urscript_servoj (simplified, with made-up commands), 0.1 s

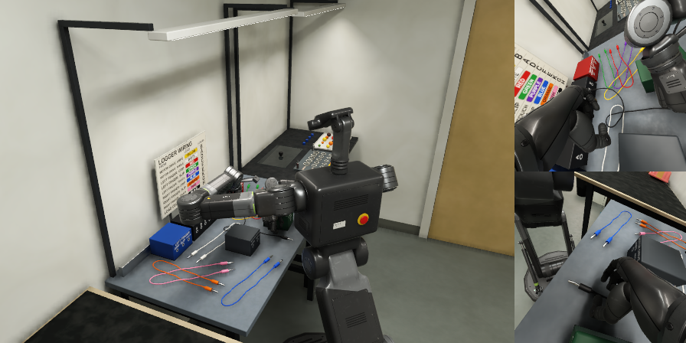R joints 57 -2 -71 62 87 -96 -66, 350 69 860, -16 -29 -94, -68 73 -11, 17, tips 17 25 106, 17 69 108, 6 44 75, -10 40 66, -22 39 60. L joints 72 68 -76 121 60 -60 38, 443 245 999, 0 0 -100, -94 34 0, 16, tips 17 -25 106, 17 -69 108, 6 -44 74, -10 -40 66, -21 -39 60. Torso joints 355. Base. Camera -1132 774 1947, 84 -34 -43, -37 -93 -1
right: servoj([1.0000, -0.0305, -1.2376, 1.0872, 1.5099, -1.6724, -1.1471])
right: rq_move(211)
right: set_thumb([0.017, 0.025, 0.106])
right: set_index([0.017, 0.069, 0.108])
right: set_middle([0.006, 0.044, 0.075])
right: set_ring([-0.010, 0.040, 0.066])
right: set_little([-0.022, 0.039, 0.060])
left: servoj([1.2507, 1.1852, -1.3282, 2.1146, 1.0496, -1.0449, 0.6675])
left: rq_move(212)
left: set_thumb([0.017, -0.025, 0.106])
left: set_index([0.017, -0.069, 0.108])
left: set_middle([0.006, -0.044, 0.074])
left: set_ring([-0.010, -0.040, 0.066])
left: set_little([-0.021, -0.039, 0.060])
set_torso([0.355])
set_base([0.000, 0.000, 0.0000])

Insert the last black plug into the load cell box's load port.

right: servoj([0.9760, 0.0264, -1.2788, 1.1524, 1.5280, -1.6281, -1.1359])
right: set_little([-0.021, 0.040, 0.059])
left: set_ring([-0.010, -0.040, 0.065])
set_base([0.000, 0.000, -0.0002])
